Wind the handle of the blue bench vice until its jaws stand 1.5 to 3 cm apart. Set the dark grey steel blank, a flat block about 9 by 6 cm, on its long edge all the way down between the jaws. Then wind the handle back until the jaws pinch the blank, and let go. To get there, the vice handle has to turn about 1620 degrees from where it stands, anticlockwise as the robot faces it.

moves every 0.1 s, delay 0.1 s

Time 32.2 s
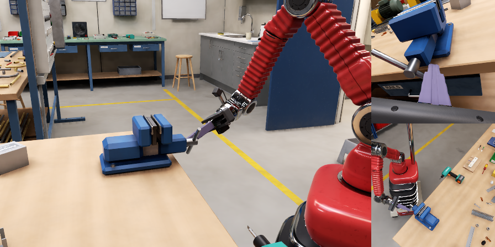C518 R501604500427534441459547578000

R516511453
R515486454
R512466464
R505453484
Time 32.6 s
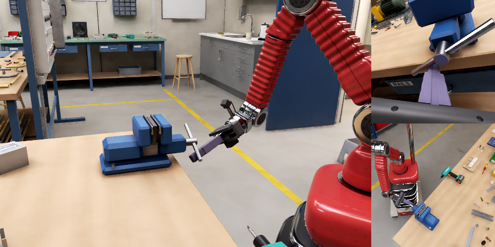C518 R507605482426534442460547579000

R497450505
R490460526
R485475541
R483498547
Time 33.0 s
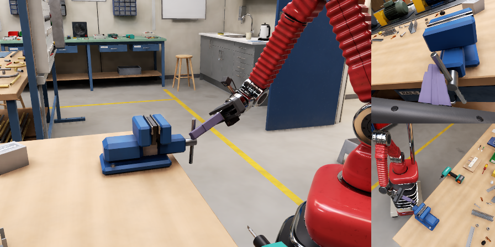C518 R505588487427535442460547579000

R484519543
R489532529
R496535514
R500530502
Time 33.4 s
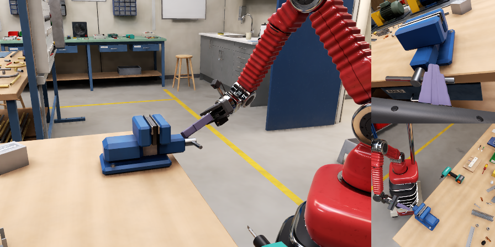C518 R499596501427534441459547578000

R502524495
R503517492
R503514492
R503510493
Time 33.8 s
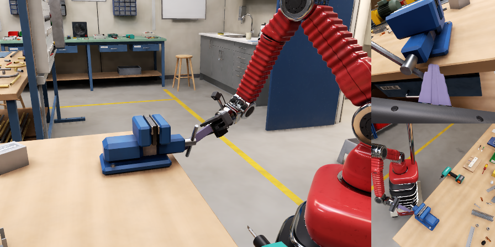C518 R499605501426533441459547578000

hold
hold
R502501500
R504495505
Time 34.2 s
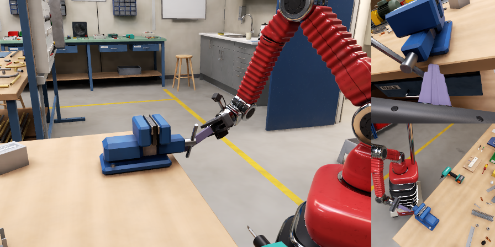C518 R500605500426533442459547578000

R516488514
R528481522501499499540
R528477522501499500540
R523474518500500500540
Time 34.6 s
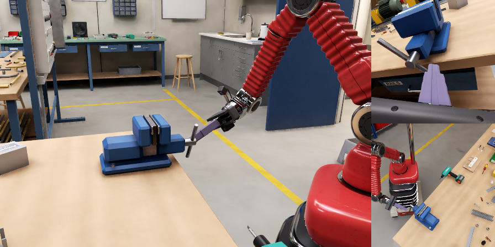C518 R507600507426534441459547578000

R520472516500500500540
R520471515500500500540
R520470515500500500540
R519471515500500500540
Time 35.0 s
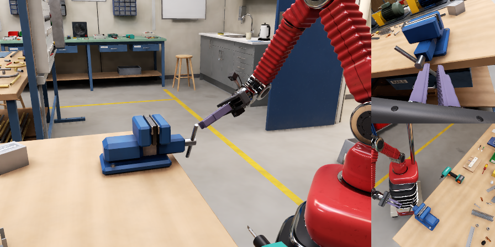C518 R516588514426534442460547579020

R517474514500499500540
R515478511500499500540
R509487506499500500540
R503494502499500500540
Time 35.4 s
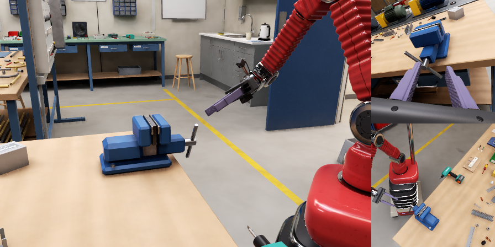C518 R523578520427535442459547579056

R500499500500500500540
R500499500500500500540
R500499500500500500540
R500499500500500500540
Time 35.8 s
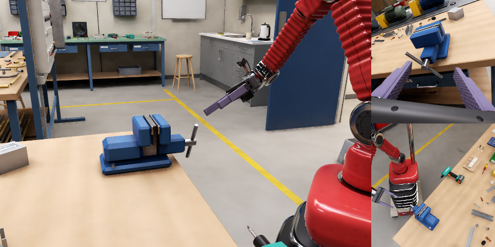C518 R523578520427534441460547578092

hold
hold
hold
hold
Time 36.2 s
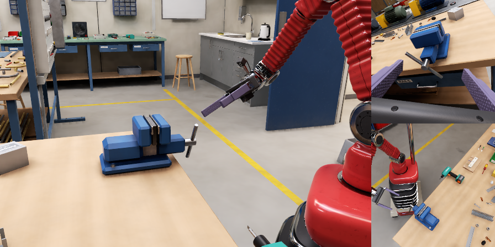C518 R523578520427534441460547578127

hold
hold
hold
hold
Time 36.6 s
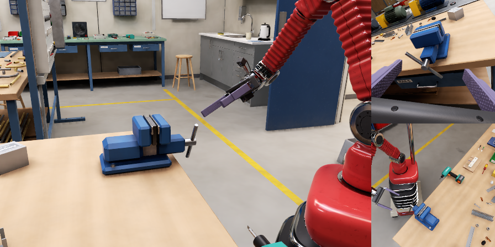C518 R523578520427534441460547578127

hold
hold
hold
hold
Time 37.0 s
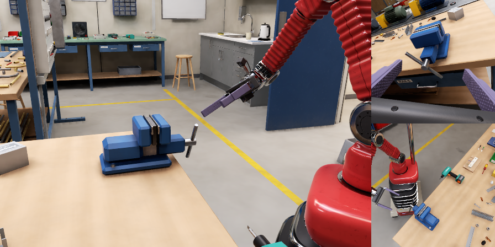C518 R523578520427534441460547578127

done
